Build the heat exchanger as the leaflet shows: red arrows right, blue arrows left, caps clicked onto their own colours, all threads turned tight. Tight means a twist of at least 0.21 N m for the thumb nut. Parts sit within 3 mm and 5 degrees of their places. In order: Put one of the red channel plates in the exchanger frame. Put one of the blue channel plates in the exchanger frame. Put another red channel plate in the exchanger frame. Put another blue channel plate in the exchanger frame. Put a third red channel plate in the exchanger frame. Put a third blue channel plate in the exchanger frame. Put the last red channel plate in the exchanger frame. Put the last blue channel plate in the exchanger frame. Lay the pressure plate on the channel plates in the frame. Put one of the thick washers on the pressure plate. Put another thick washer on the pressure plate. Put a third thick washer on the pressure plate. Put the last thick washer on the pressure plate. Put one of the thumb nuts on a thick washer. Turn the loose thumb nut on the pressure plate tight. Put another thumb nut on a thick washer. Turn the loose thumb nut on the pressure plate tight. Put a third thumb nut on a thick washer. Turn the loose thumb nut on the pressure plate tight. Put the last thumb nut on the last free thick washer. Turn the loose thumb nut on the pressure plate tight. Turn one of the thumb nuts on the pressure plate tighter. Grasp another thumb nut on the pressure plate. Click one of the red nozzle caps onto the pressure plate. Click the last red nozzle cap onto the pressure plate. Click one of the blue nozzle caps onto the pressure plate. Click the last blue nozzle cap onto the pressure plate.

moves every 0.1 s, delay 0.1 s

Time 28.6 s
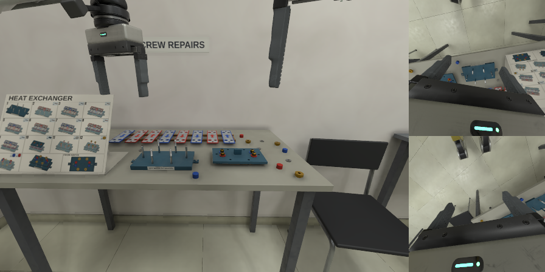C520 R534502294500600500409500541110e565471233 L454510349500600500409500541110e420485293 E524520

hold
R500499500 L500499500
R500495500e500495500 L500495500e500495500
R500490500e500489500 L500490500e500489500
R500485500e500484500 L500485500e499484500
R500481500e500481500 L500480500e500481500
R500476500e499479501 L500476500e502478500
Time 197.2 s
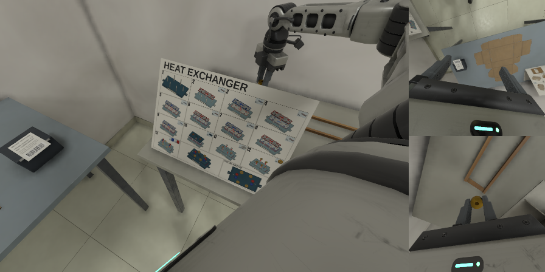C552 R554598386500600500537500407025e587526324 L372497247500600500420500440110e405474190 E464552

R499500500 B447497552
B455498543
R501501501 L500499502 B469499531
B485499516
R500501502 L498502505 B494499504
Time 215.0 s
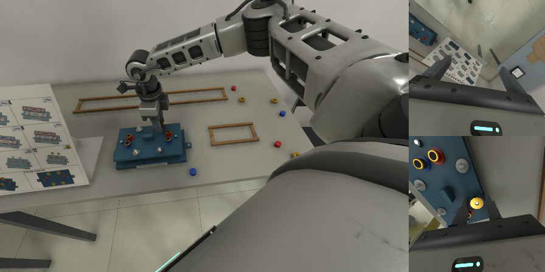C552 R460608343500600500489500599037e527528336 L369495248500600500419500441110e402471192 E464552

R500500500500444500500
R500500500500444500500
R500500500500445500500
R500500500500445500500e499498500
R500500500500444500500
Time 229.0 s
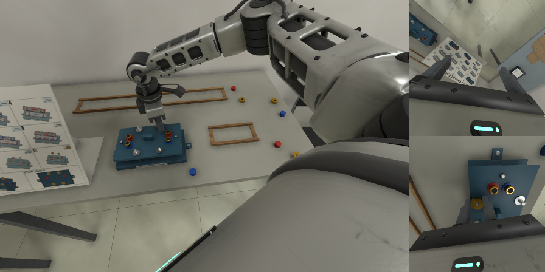C552 R460609343500600500534500406025e527528336 L369495248500600500419500441110e401471192 E464552

R500500500500500500512
hold
hold
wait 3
R500496500
R501490500
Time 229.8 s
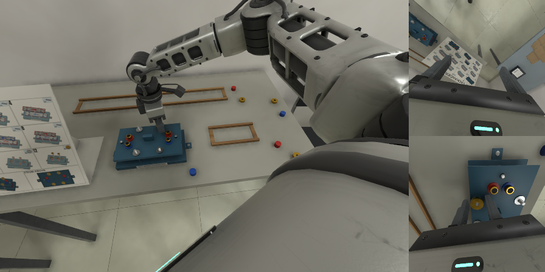C552 R460609343500600500534500406037e527528336 L369495248500600500419500441110e401471192 E464552

R502481501500498500500
R504475502500495500500
R511473508500488500500
R521476514500479500509
R533484522500470500500
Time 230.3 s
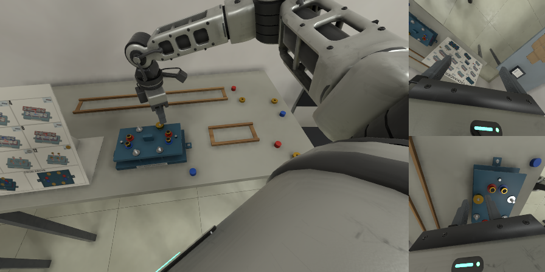C552 R463597345500600501546501411037e531523337 L369495248500600500419500441110e402471192 E464552

R542492527500463500500
R548497531500459499500
R551499533500458499500
R552500534500458500500e537499495
R552501533500458500500
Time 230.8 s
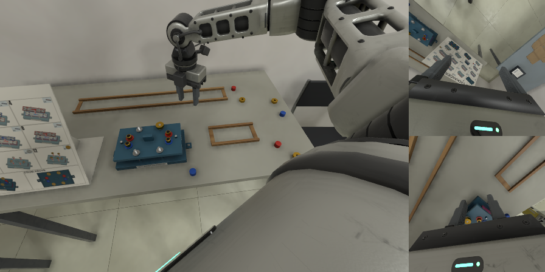C552 R487594361500600500593500462046e551522337 L369495248500600500419500441110e401471192 E464552

R552500533500457500500
R552500533500457499500
R551500534500458499500
R550502533500458500500
R549507531500457500500
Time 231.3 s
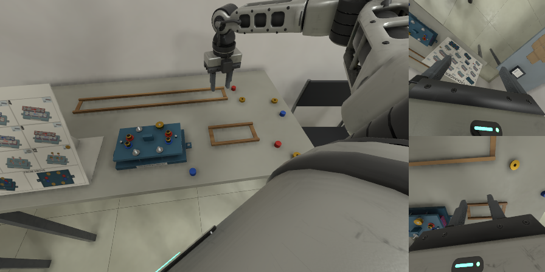C552 R515594379500600500593500538046e567523333 L369494248500600500419500441110e401471192 E464552

R546514529501457500500
R540525526501458500500
R534534523501461499500
R526535518501468499500
R518531512500476500500
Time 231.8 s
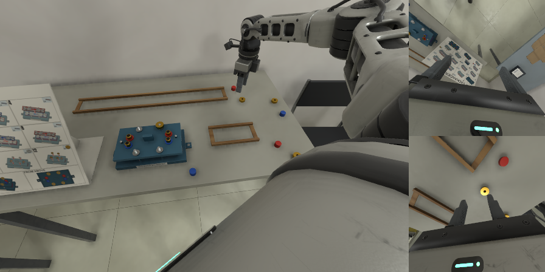C552 R537606393500600500543500590046e569529332 L369494248500600500419500441110e401471192 E464552

R510521506500485500500
R504511503
R501504501501498500500
R500502500
hold
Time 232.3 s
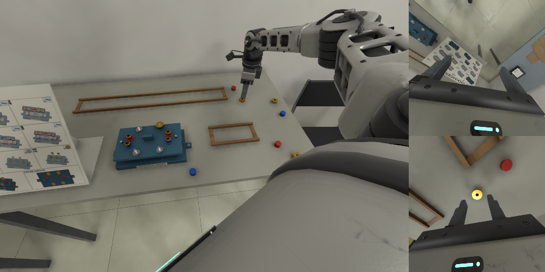C552 R541614396500600500525500597046e566534333 L369495248500600500419500441110e402471192 E464552

hold
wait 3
R500503500
R500508500
R499514501
R499517501
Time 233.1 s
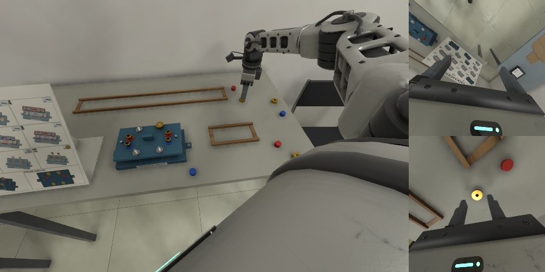C552 R540616396500600500525500597046e565535333 L369495248500600500419500441110e402471192 E464552

R499518501
R500515501
R500510500
R500506500
hold
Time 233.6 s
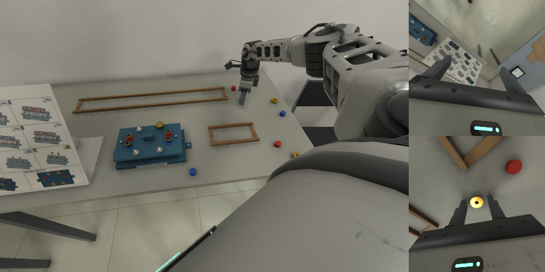C552 R540624396500600500526500597046e562539333 L369495248500600500419500441110e402471192 E464552

hold
hold
R500500500500500500460
R500500500500500500460
R500500500500500500460
R500500500500500500490
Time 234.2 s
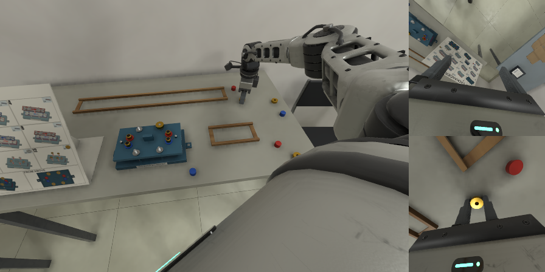C552 R540624396500600500525500597025e561540333 L369495248500600500419500441110e402471192 E464552

R500500500500500500490
R500500500500500500490
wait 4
R499496499500499500500
R498489498500496500500e505489500
R493478494500489500500
R487468489500481500500
R480461483500471500500
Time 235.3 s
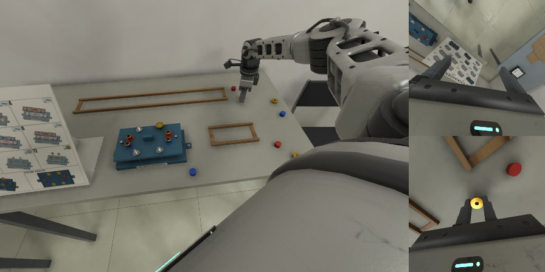C552 R539620395500600501518499598025e564536333 L369495248500600500419500441110e401471191 E464552

R473458478499463500500
R466463472499459500500
R462473468500457500500
R457485465500456500500
R454494462499455499500
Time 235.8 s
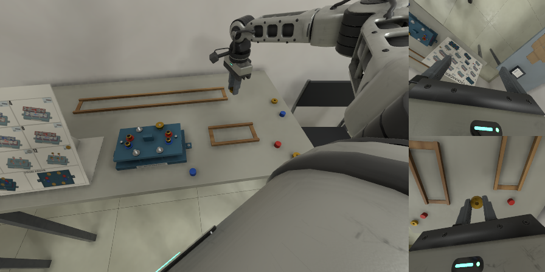C552 R523601382500600501453499588025e571527331 L369495248500600500419500441110e401471192 E464552

R451498461499456500500e484496507
R451499460499456500500e480496508
R452500460500456500500e475497507
R452501460500456500500e472499508
R451500460500456500500e466500508
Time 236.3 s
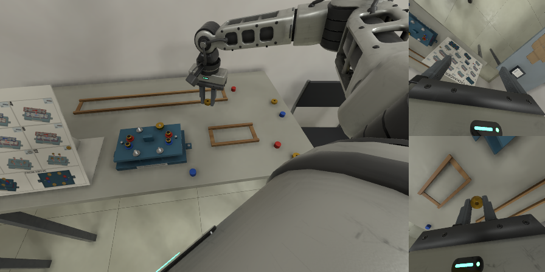C552 R498600361500600500403500524025e562526334 L369495248500600500419500441110e401472191 E464552

R451499460499456500500e462501507
R452500460499456500500e459500505
R452500460500456500500e457501503
R452500460500456500500e455502500
R452500460500456500500e452501496
